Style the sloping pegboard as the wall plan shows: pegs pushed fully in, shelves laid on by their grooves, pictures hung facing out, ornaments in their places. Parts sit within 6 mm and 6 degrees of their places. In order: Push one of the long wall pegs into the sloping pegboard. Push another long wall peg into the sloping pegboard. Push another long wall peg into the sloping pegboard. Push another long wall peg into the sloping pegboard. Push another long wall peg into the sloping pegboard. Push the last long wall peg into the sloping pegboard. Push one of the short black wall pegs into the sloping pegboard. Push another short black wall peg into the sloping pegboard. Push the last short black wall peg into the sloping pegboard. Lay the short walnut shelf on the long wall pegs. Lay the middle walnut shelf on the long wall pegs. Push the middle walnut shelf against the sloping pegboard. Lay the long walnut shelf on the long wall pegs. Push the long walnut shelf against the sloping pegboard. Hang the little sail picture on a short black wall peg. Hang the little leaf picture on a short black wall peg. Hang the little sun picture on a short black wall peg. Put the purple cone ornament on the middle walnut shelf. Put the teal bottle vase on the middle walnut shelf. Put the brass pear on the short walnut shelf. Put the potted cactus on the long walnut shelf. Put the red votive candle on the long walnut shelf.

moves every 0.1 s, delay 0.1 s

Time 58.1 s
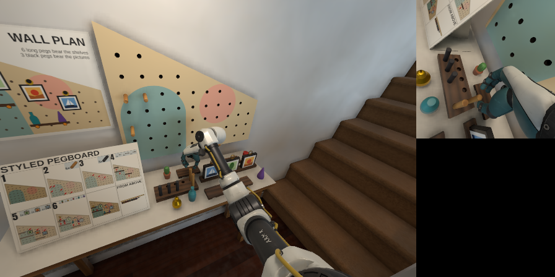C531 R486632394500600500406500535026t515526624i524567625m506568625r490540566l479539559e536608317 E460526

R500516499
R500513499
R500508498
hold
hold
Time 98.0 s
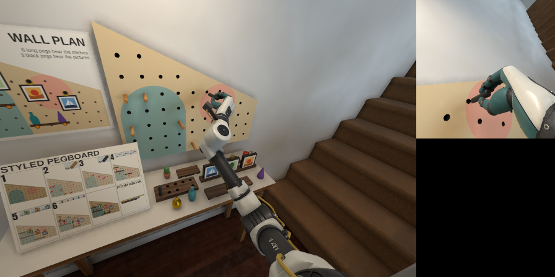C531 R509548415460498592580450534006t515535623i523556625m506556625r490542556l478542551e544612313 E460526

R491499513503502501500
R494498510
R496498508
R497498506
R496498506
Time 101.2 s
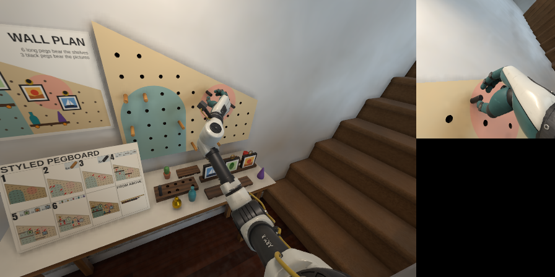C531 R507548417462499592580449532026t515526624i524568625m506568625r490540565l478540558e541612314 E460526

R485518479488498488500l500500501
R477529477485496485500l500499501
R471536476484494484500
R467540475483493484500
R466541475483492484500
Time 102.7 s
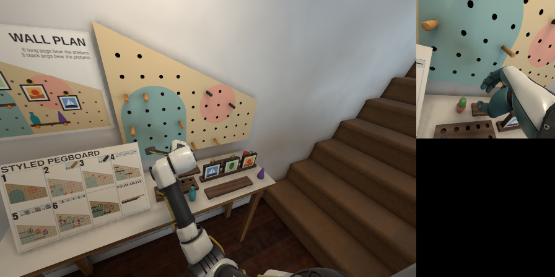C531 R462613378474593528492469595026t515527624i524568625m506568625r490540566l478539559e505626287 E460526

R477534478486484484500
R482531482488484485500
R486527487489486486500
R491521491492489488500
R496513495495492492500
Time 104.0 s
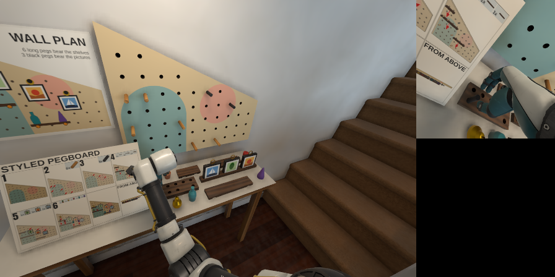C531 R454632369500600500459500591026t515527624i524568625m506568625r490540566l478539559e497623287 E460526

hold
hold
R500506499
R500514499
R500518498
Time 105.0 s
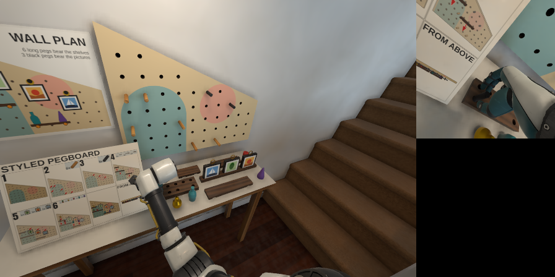C531 R454644369500600500459500591026t515527624i524568625m506568625r490540566l478539559e500626284 E460526

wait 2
Rt500505500i500496500m500496500
hold
Rt500505500i500495500m500496500
Rt500505500i500495500m500496500
Rt500504500i500495500m500496500
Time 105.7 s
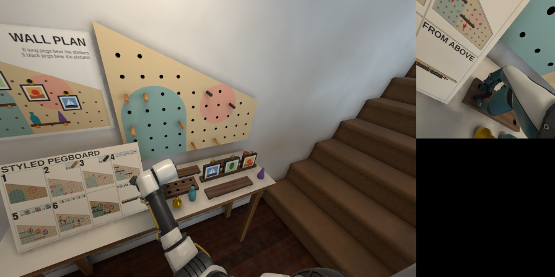C531 R454643369500600500459500591015t515532624i524562625m506563625r490540566l478539559e500626284 E460526

Rt500504500i500495500m500496500
Rt500504500i500495500m500496500
Rt500500499i500499500m500496501
Rt501506498i499497499m500499499r500500499
Rt501513495i499495497m500497497r500500497l501500498
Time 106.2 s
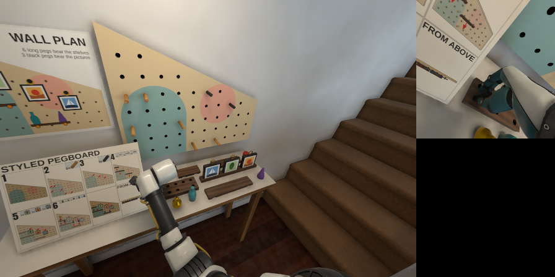C531 R454643369500600500459500591009t515534624i524558626m506558626r490540566l478539559e500626284 E460526

Rt501515495i499494497m500496497
Ri499493498r500500497l501501497
R499493498m500495498r500500497
R499483498501500501500i498493498r500500497l501500498
R499473499503501502500t502512496r500500497l500500498
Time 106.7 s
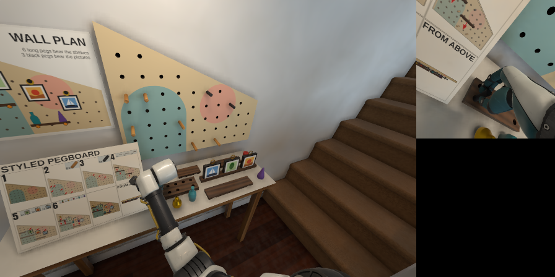C531 R454641369500600500459500591006t515537624i524558626m506559625r490540561l479540556e499625284 E460526

R501468500505503504500
R502461503510505508500r500501497l500500498
R504453508514507511500
R507448514517509513500r500501498l500501498
R509445518519509514500
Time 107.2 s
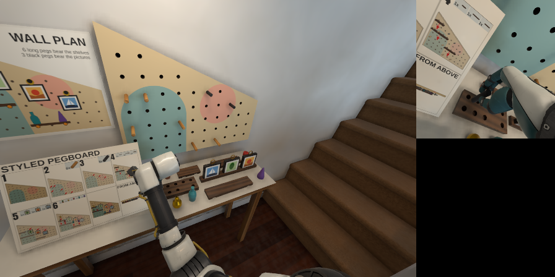C531 R454622373487598518468479592006t515537624i523558625m506559625r490540558l479540553e499625284 E460526

R510445519519508514500i499492497m500494497r500501499l500501498
R511445518518508514500t503515495m499493497r500501499l500501499
R512445517518508514500t503517494i498491496l500501499
R513446517519507513500t503518494m499492497r499501499
R514445516519507514500i498490496r499501499
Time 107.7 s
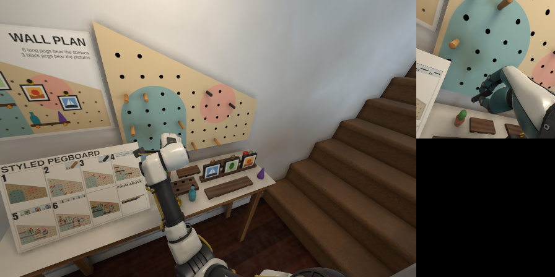C531 R460590385468577555494441580005t515538624i524558625m505558624r490542556l478542551e502624290 E460526

R515445514519507514500t502516494r500501499
R516445513519506514500
R516446512518506513500
R517446510518505513500
R518446508519505513500
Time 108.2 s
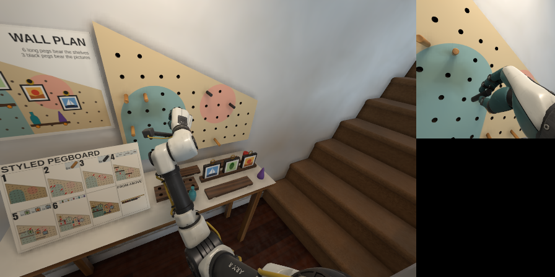C531 R468562393461549578518421558005t515538624i524558625m505558624r490543556l478542551e507620299 E460526

R518446507519504513500
R518446506519504514500
R517453504517503513500
R513464502515501510500
R508477500511500507500
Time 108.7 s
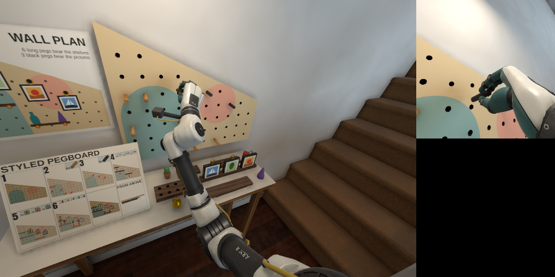C531 R477535398459511591540413529005t515538624i524558625m505558624r490543556l478542551e515615309 E460526

R504488499508500505500t502514495m501494497
R501494498504500503500t501510497i498492498m501495498
hold
R500498497501500501500t501511496i498492497
R500498498
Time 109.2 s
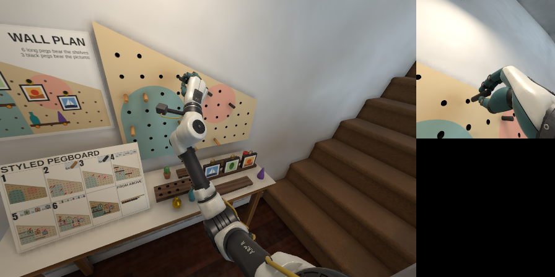C531 R479530398459499591546414520006t515537624i524558625m506558625r490543556l478542551e518614310 E460526

hold
hold
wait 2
R500498497
hold
hold
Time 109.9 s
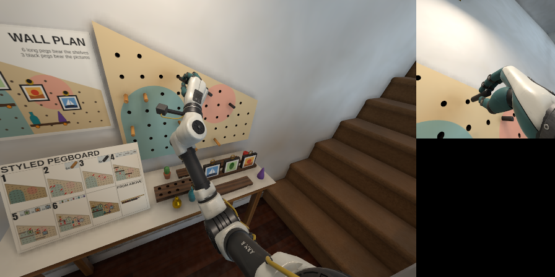C531 R479530398459499591546414520006t515537624i524557625m506558625r490543556l478542551e518614310 E460526

hold
R496499505501501500500
R492499512502501500500
R491500516502501501500
R492499515
R493499512501501500500
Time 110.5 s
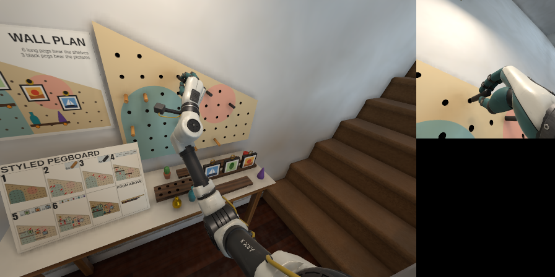C531 R475531404461497592547414517006t515537624i524557625m506558625r490543556l478542551e516611313 E460526

R495497508
R496498506
R497498506
R498498503
hold
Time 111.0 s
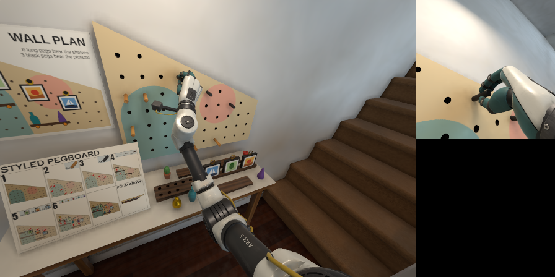C531 R474531409461496592547413516006t515537624i524557625m506558625r490543556l478542551e515608315 E460526

hold
R497498503t503512496
R495498508
R494498511
R495498509
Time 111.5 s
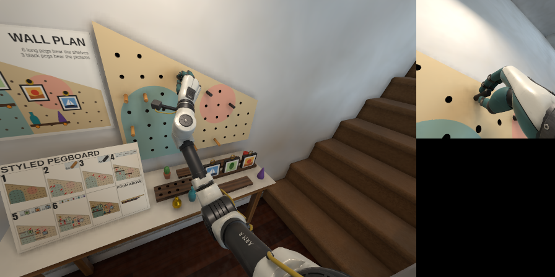C531 R472531412461496592547413516006t516537624i524558625m506558625r490543556l478542551e514606316 E460526

R497498505
hold
Rt502513495i498492497m499494497
Rt502515495i498491497
Rt501512496i498493498m500495498
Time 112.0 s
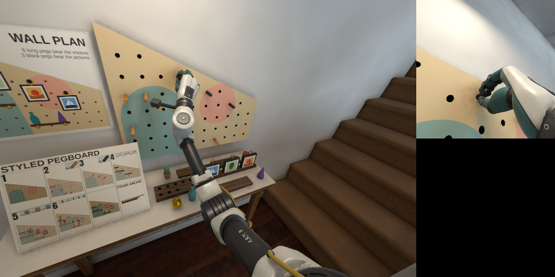C531 R471531414461496592547413516005t516537624i524558625m506558624r490543556l478542551e514605317 E460526

Rt501504499i499497499m501499500
Rt500499500i500501500m501501500
Rt500496500i500503500m500503500
Rt500495500i500505500m500505500
Rt500491500i500508500m500509501r500500503l501498504
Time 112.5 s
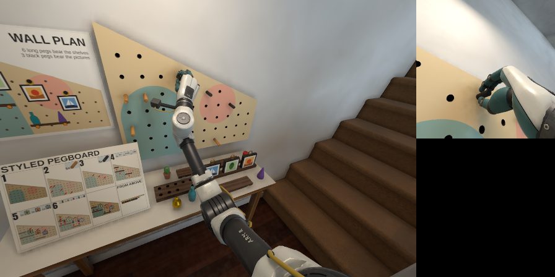C531 R471531414461497592547413517013t516533624i524561625m506561624r490543556l478542551e514605317 E460526

Ri500507500m500508501r500499504l500499503
Ri500504500m500504500r500498507l501498506
Rr500499504l500499503
Rm500499500r500500504l500500503
R500498497r500500502l500500502
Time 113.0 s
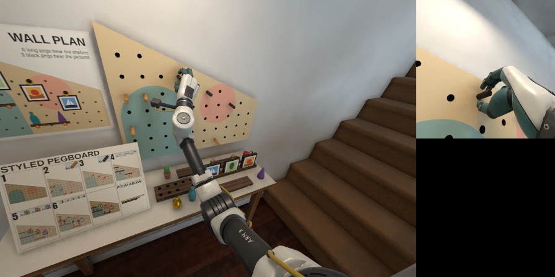C531 R471531414461496592547413517026t516526624i524568625m506568625r490541562l478539557e514605317 E460526

R503497491r500500502
R506497485r500500502
R507498481l501500501
R508498480r500499501
R507498482
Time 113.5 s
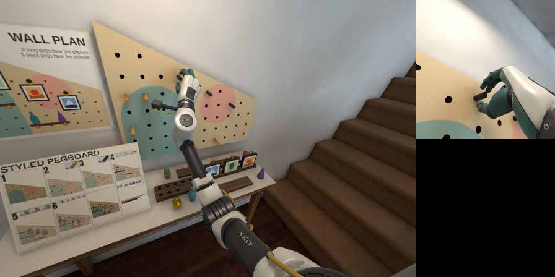C531 R474531408461496592547413517026t515526624i524568625m506567625r490541565l479539559e516609314 E460526

R506498485
R503498491
hold
hold
hold
Rt499496501i499505501m500496498
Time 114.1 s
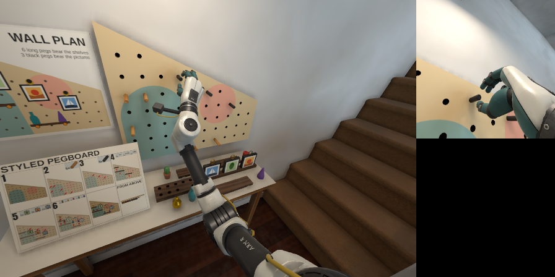C531 R476531404461497592547413517026t515526624i524568625m506567625r490540566l479539559e516611312 E460526

Rt499485503i497518503m499484486
Rt500472501i494530500m499479470
Rt501469498i495529497m500482459
Rt500477497i494520496m501492466
Rt500487497m501498484
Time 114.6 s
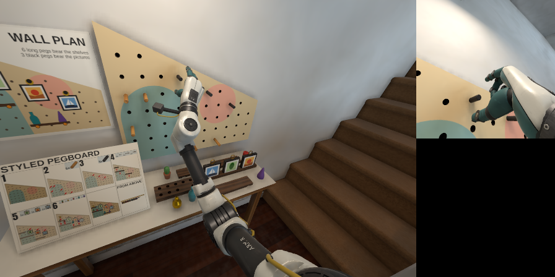C531 R476531404461496592547413517065t515493624i518603625m506543582r490540566l479539559e516611312 E460526

Rm500499494
Rm500500497
hold
hold
hold
R503507501498501497500t500507502i500494502
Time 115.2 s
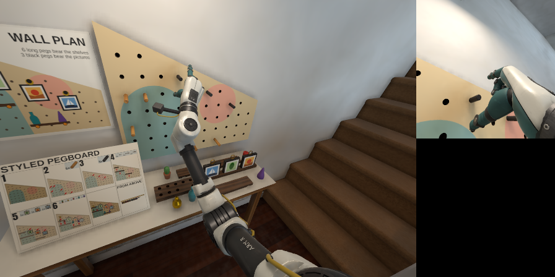C531 R476531404461496592547413517072t515487623i515606624m506543575r490540566l479539559e516611312 E460526

R507519504495503494500t500517502i500482502
R512531508491504491500
R515540510489505488500t500510500i500489500
R515546511487506486500t500499500i500501500
R514550511485506485500t500508500i500492500m500500498r500500499l500500499
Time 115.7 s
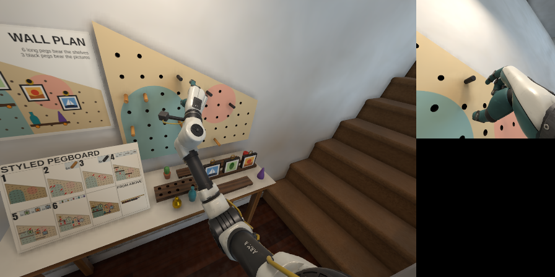C531 R481547408468515594535410526046t515504625i515588626m506543575r490540566l479539559e524616309 E460526

R511552509484506484500t500502500i500498500m500501500r499500500l500500501
R507553506483505484500t500509500i500491500m500500498r500500499l500500499
R502554502482504485500t500499499i500504499m500500501r500500501l500500501
R498555499481503485500t500498499
R495554494480502486500i500505500
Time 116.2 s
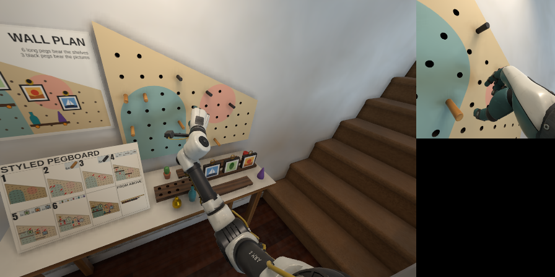C531 R486578412485550585513416552040t515509625i515584625m506543574r490540566l479539559e525622303 E460526

R495554489480501487500
R494553485482500488500
R492553483483499488500
R490553484483497488500
R488553486483496488500
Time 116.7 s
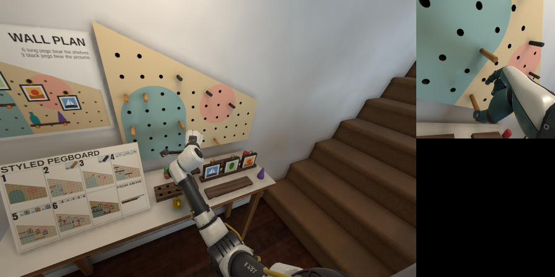C531 R483613405502580561493440579044t515506624i515587626m506543574r490540566l479539560e520626295 E460526

R486554491482495486500
R486554497482493485500
R491549508481492486500
R497545517480491488500
R504535523481490491500
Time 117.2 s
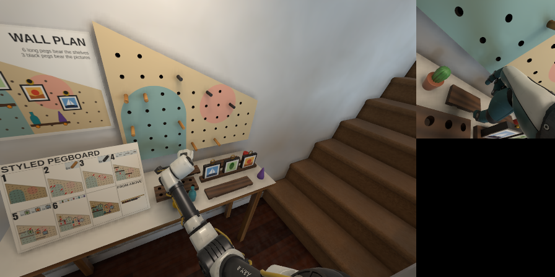C531 R478639404517592534473471592044t515506624i515587626m506543574r490540566l479539560e512622299 E460526

R508525524483491494500
R508514519487493497500
R505507511491495499500
R502502503495498500500
R500498500
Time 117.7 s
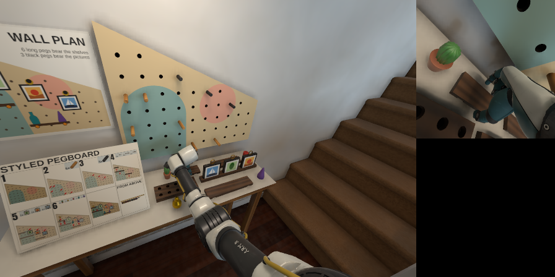C531 R481651413521597512459497591044t515506624i515587626m506543574r490540566l479539560e510610311 E460526

hold
hold
hold
hold
R500503499501499500500
R500509499
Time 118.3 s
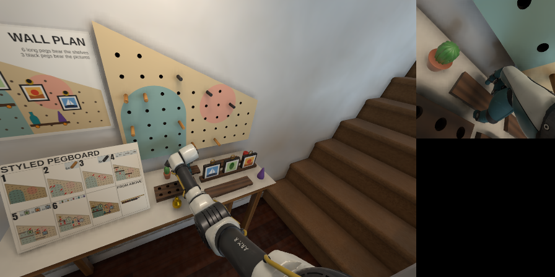C531 R481652413521597512459497591044t515506624i515587626m506543574r490540566l479539560e510610311 E460526

R500512499
R500509499
R500504499
hold
hold
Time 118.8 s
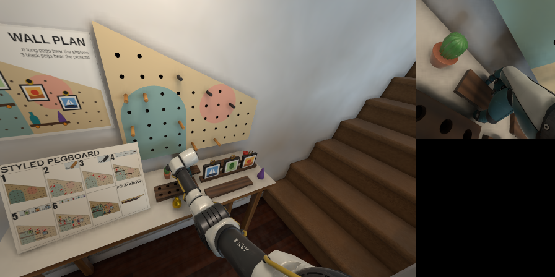C531 R481656413521597513458497591044t515506624i515587626m506543574r490540566l479539560e510610311 E460526

hold
hold
R500499499
hold
Rt500501501
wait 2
Rt500505500i500496500
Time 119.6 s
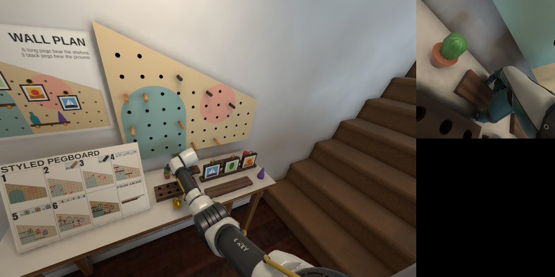C531 R481656414521597512458497591044t515506625i515587626m506543574r490540566l479539560e510610311 E460526

R501499499t500509500i500490500
Rt500509500
Rt501508500i500496500
R500499499t501505499i500494499m500500499r500500499l500500499
Rt502518498i502482497m500500497r500500497l500500497
Rt503529495i503471493
Rt503531494m500500497r500500497l501500497
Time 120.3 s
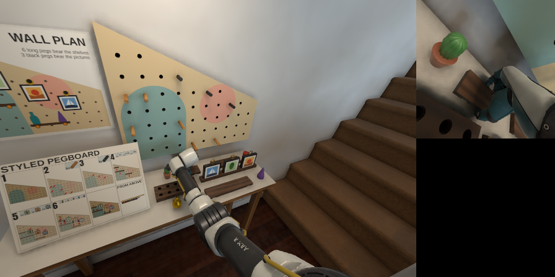C531 R481656414521597512458498591035t514510624i516577625m506543572r490540564l479539557e510610311 E460526

R500498499t503535493i503470492m500500497r500500497l501501498
R500493499m500500497r500500497l501501498
R500487499t503533493m500500497r500500497l500500498
R500484499t503530494i502473493m500500497r500500497l500500498
R500485498t503527495i502475494m500500497l500500498
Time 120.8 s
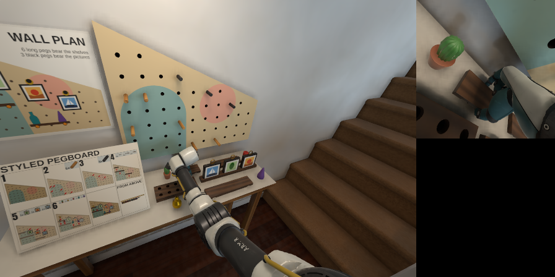C531 R481652413521597513458497591034t514511624i515578625m506544567r490540559l479540554e510610311 E460526

R500490498t502524496i502478495m500500497r500501498l500501498
Rt502522497i503480496m500500497r500501498l500501498
Rt501521497i502482497m500501498
Rt501520498r499501499l500501499
R500496497m500501499
